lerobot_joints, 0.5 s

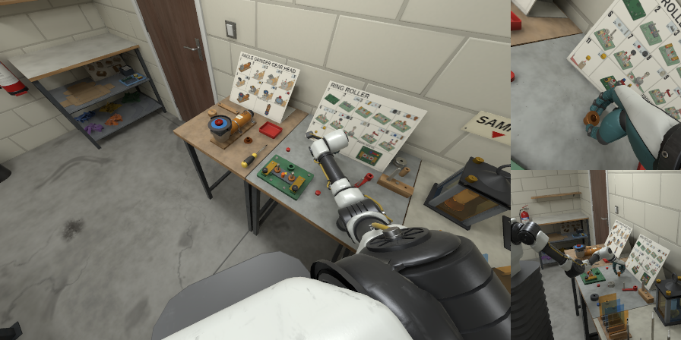R joints 19 33 67 5 -60 45, 489 -570 42, 0 -1 -100, 64 -77 1, 25, tips 16 26 124, 24 66 125, 6 66 125, -10 40 62, -21 39 56. Torso joints 456. Base. Head -22 52. Camera 61 -34 701, 57 -23 -79, -38 -93 0
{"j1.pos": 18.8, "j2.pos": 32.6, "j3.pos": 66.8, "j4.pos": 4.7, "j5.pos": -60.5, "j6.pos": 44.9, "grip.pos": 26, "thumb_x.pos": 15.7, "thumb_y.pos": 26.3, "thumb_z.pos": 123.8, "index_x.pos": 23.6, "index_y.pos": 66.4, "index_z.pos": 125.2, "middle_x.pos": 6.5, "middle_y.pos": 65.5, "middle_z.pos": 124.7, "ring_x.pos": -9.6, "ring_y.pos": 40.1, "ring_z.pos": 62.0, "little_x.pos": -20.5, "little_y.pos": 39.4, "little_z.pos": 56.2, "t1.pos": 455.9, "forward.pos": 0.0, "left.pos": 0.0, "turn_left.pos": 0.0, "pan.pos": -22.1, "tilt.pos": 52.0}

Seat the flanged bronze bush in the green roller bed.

{"j1.pos": 18.1, "j2.pos": 23.8, "j3.pos": 81.8, "j4.pos": -5.1, "j5.pos": -75.4, "j6.pos": 48.7, "grip.pos": 10, "thumb_x.pos": 15.7, "thumb_y.pos": 41.7, "thumb_z.pos": 120.4, "index_x.pos": 22.5, "index_y.pos": 58.0, "index_z.pos": 123.2, "middle_x.pos": 5.5, "middle_y.pos": 56.4, "middle_z.pos": 122.7, "ring_x.pos": -9.5, "ring_y.pos": 40.5, "ring_z.pos": 57.7, "little_x.pos": -20.9, "little_y.pos": 40.5, "little_z.pos": 52.2, "t1.pos": 455.9, "forward.pos": -0.1, "left.pos": 0.0, "turn_left.pos": 0.0, "pan.pos": -22.0, "tilt.pos": 52.0}
